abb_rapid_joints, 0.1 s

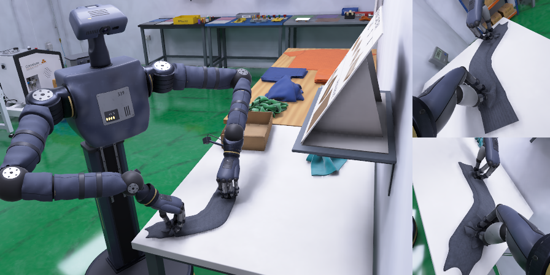R joints 70 36 -96 105 66 -39 5, 465 -17 819, 1 2 -100, 36 93 2, 0, tips 15 36 125, 22 49 125, 4 47 125, -13 47 122, -28 49 110. L joints 67 67 -95 114 -104 32 171, 449 211 820, 1 -2 -100, -56 83 -2, 0, tips 14 -36 125, 22 -50 125, 4 -50 126, -12 -47 122, -28 -49 110. Torso joints 683. Base. Camera 1333 -475 1575, -74 52 -42, 60 79 -8
T_ROB_R: MoveAbsJ [69.6,36.5,-95.6,105.5,65.5,-39.5,5.3], vmax, fine, tool0;
T_ROB_R: g_MoveTo 0.0;
T_ROB_R: Set_thumb [14.9,36.3,125.3];
T_ROB_R: Set_index [21.8,49.2,125.3];
T_ROB_R: Set_middle [3.6,47.4,125.3];
T_ROB_R: Set_ring [-12.9,47.0,121.5];
T_ROB_R: Set_little [-27.8,48.8,109.6];
T_ROB_L: MoveAbsJ [67.2,67.4,-95.4,114.4,-104.1,31.9,171.3], vmax, fine, tool0;
T_ROB_L: g_MoveTo 0.0;
T_ROB_L: Set_thumb [14.4,-36.4,125.5];
T_ROB_L: Set_index [21.7,-49.9,125.5];
T_ROB_L: Set_middle [4.1,-50.3,125.6];
T_ROB_L: Set_ring [-12.3,-46.7,121.9];
T_ROB_L: Set_little [-27.5,-49.4,109.6];
Set_torso [683.1];
Set_base [0.0,0.0,0.0];

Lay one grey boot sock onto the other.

T_ROB_R: MoveAbsJ [69.4,37.1,-95.7,105.8,65.6,-39.3,4.9], vmax, fine, tool0;
T_ROB_R: g_MoveTo 5.8;
T_ROB_R: Set_thumb [15.5,30.8,123.8];
T_ROB_R: Set_index [21.8,60.7,126.8];
T_ROB_R: Set_middle [3.6,64.5,126.9];
T_ROB_R: Set_ring [-14.4,64.0,123.0];
T_ROB_R: Set_little [-29.8,63.3,111.1];
T_ROB_L: MoveAbsJ [66.9,67.8,-95.5,114.3,-103.7,31.5,170.6], vmax, fine, tool0;
T_ROB_L: g_MoveTo 5.5;
T_ROB_L: Set_thumb [15.4,-31.9,124.0];
T_ROB_L: Set_index [21.8,-60.9,127.0];
T_ROB_L: Set_middle [4.1,-64.8,126.1];
T_ROB_L: Set_ring [-13.3,-63.3,122.9];
T_ROB_L: Set_little [-30.5,-63.9,111.1];
